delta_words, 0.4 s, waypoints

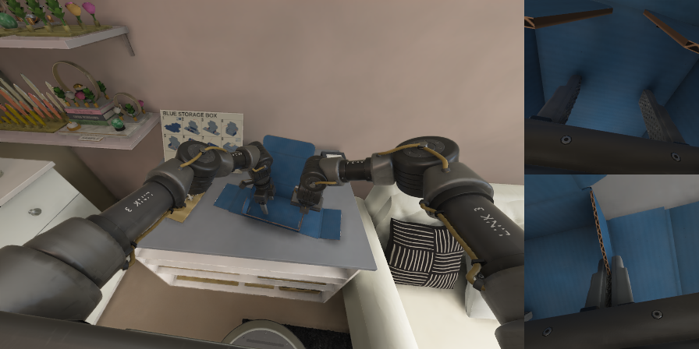R 175 647 448, 11 93 35, 95 0 -32, 3. L 28 678 487, 20 98 -7, 32 0 95, 70. Base. Head 6 45. Camera 695, 0 71 71, 100 0 0

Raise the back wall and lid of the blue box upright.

R left 3 down 17 near 3 tipnear 9 tipleft 3 open 1 L left 11 up 31 away 1 tipaway 2 tipleft 2 close 40 B500500500
